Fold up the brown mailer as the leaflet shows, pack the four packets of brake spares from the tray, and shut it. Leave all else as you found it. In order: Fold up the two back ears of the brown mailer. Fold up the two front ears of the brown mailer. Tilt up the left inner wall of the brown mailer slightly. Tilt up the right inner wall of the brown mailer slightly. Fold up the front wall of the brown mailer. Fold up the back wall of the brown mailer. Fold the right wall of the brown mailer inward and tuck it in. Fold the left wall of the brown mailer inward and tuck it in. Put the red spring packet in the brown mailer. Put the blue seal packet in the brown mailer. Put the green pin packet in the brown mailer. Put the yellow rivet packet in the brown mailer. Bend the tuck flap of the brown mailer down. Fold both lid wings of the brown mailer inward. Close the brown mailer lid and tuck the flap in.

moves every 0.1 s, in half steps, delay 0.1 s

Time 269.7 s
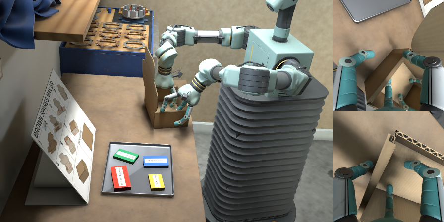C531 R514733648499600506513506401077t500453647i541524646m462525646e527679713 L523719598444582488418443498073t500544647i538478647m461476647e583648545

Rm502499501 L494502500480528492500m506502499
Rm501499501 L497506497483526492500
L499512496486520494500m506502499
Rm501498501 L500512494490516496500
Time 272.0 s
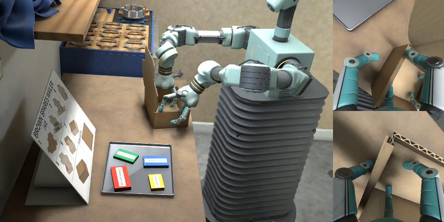C531 R514733647499600506513506401076t500453647i539523647m460524647e527679712 L522721598443582490418446518061t500549646i524486644m464484646e583647545

Ri504506501 Lt500492500i507496502m507499499
Rm498495500 L503536497t500493500i508495502m504498500
Ri505506501 Lt500493500i507496501m503496500
Rm498495500 Lt500493501i505497501
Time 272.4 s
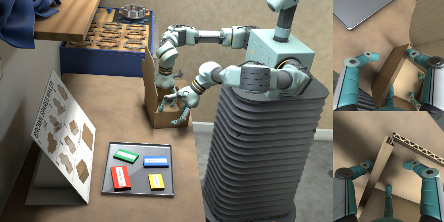C531 R514733647499600506513506401076t500453647i539523646m460524647e527679712 L523722598442581490419445518066t500551646i529483645m464485646e583647545

Rm498496501 Lt500491501i502499500m504496500
Ri505507502 Lt500487500i496502499m509499499
L501536499t500483499i490506497m515502497
Ri506506502 L504542499t500480498i487507496m518504496
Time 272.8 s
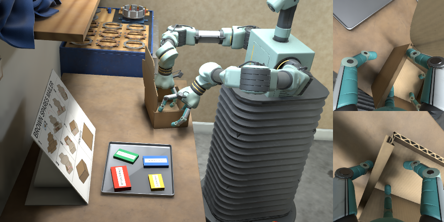C531 R514733647499600506513506401076t500453647i540523646m459521646e527679712 L523722598442581490419444518070t500552645i532481646m464485646e583648545

Rm499499501 L504546499t500482499i492504498m516503497
Ri506506502m499500501 Lt500485500i500500501m512501499
Rm500501501 Lt500487501i506497503m508498500
Lt500488501i508495502m505497500
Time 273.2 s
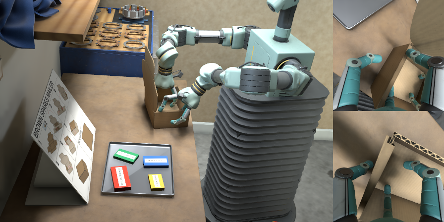C531 R514733647499600506513506401077t500453647i540523646m459521647e527679712 L523722598441580490420443517061t500552645i522487643m466487645e583648545

Rm500502501 Lt500489501i508496501m504495500
Rm501502501 Lt500489501i506496501m503495501
Rm501503501 L501544499i503498501m504495501
Ri507506502 L504550499494500483500t500484500i497502499m509498499
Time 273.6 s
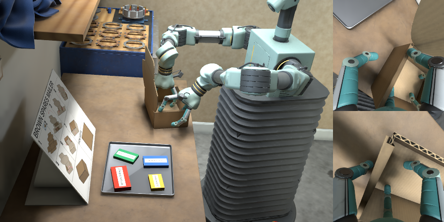C531 R514733647499600506513506401077t500453647i540523646m459521647e527679712 L523723598441580490420443517069t500554645i531482646m464487646e583649544

L506556500496500482500t500479499i490506497m515502497
Rm501504500 Lt500475498i486508495m520504495
Lt500476499i491505497m517502496
Rm502504500 Lt500477500i498501500m514500498
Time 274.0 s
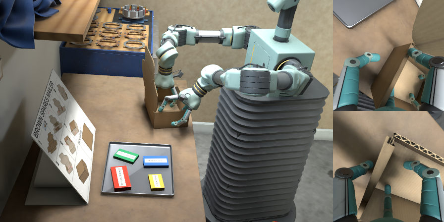C531 R514733648499600506512506401077t500453647i540524646m459522647e527679712 L523723598439579490421441516063t500556645i523486643m466488645e583650544

Lt500481500i505497502m510498498
Ri508505502 Lt500483501i509495503m506496500
Lt500485501i510494503m504495500
L500542497490506476500i506496502
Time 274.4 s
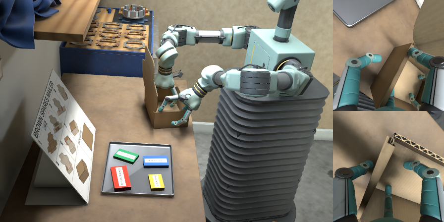C531 R514733648499600506512506401077t500453647i540524646m459523646e527679712 L523723598439579490421441515065t500557645i524486644m466488645e583650544

Ri508505502 L497530494487512476500t500480501i499500500m509497500
L493516493484514476500t500475500i492505498m514500498
Ri508505502 L490506493484516479500t500473499i488507496m519502496
L491502494484516482500i492505497m519502495e493472518
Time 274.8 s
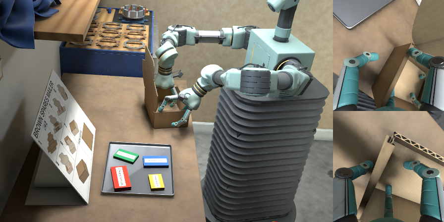C531 R514733648499600506512506401077t500453647i540524646m460524646e527679712 L523723598440579490421442519067t500555645i527484645m464488646e584649544

Ri508504502 L494500494484514485500t500483499i500500499m516501496
Rm500501501 L499502493t500490500i507496502m512499498
Rm499501501 L500502494t500495500i510494503m509497498
Ri506504502 Lt500497501i509495503m509497499
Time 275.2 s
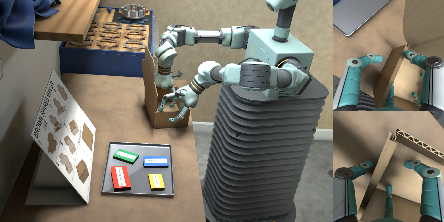C531 R514733648500600506512506401077t500453647i542524647m462524646e527679713 L521720597442581489420447528060t500545646i524486644m461486647e584644546

Ri506503502m498500501 L504504496497504492500t500499501i507496502m509496499
Rm497500501 L504506496i505497501m508496500
Ri505503502 Li504498500
L503506497497502494500t500499500m508496499
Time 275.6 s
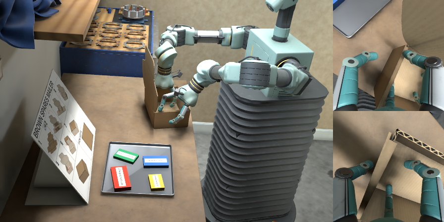C531 R514733648500600506512506401077t500453647i541524647m461524646e527679713 L521720597443582489420448529068t500545646i532481646m459485647e584644546

Li502499500
Rm497500502 Lm508495499
Lt500500501
Rm496501501 L503504494497504497500i501499501
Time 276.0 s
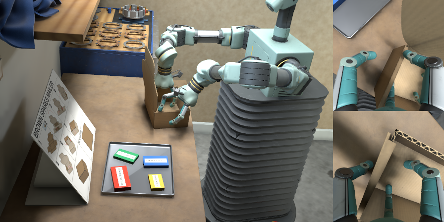C531 R514733647500600506513506401077t500453647i541523647m461523647e527679713 L521720597444582489419449530070t500545646i534480646m458485647e584643546

Rm496501501 L503504491496506499500m507495500
L503502491494506500500
Ri505504502m495501501 L503502491494506500500
Ri505504501
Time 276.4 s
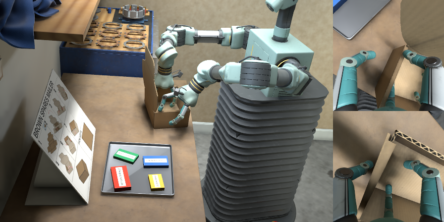C531 R514733647499600506513506401077t500453647i541523647m461523647e527679713 L521720597443581489421448532072t500545647i535479647m456485647e584643546

Li502499500m507493500
hold
hold
Rm494500500
Lt500498499i498502499m510495499
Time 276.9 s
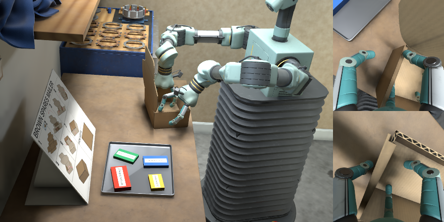C531 R514733647499600506513506401077t500453647i541524647m461524647e527679713 L521720596442581488421448533074t500545647i537478647m455485647e584643546

L503508494i497502499m511495499
L506514494499500499500t500498500
Rm494500501 L507520493500498497500t500499500m510495499
L508526494i501500500m509494499
L507526493500498494500t500499500i501499500m508493500
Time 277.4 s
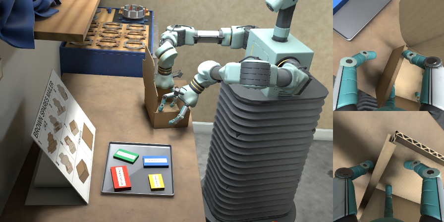C531 R514733648500600506513506401077t500453647i540524646m460524646e527679713 L521720597442580488421447533071t500545646i534480646m457487646e584644546

Ri505503502 L507524493i499500500m511494500
Lt500494500i496502500m513496500
Lt500492500i494504499m514496499
Ri506502502 Lm514496499
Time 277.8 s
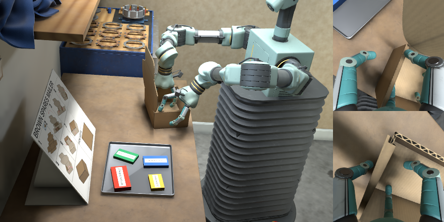C531 R514733648499600506513506401077t500453647i540524646m460524646e527679712 L522721597441580489421447531071t500548646i534480646m459488646e584645546

hold
Rm494499502 L506524491497500494500t500493500i501500500m512495500
L506532491499498493500t500494500i503498501m510494500
L508538491500496492500t500495500m509493500
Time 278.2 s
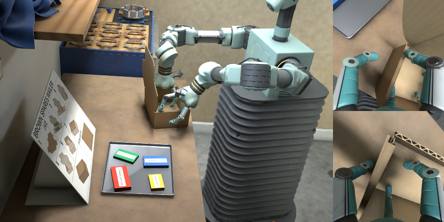C531 R514733647499600506513506401077t500453647i540524646m460524646e527679712 L522721597441580489422446531067t500548646i529483645m459489646e584645545

L508538491t500495500i503498501m508493500
hold
Ri507502502 Lt500490500i498501499m510494500
Rm495499501 Lt500486500i496502499m511495500
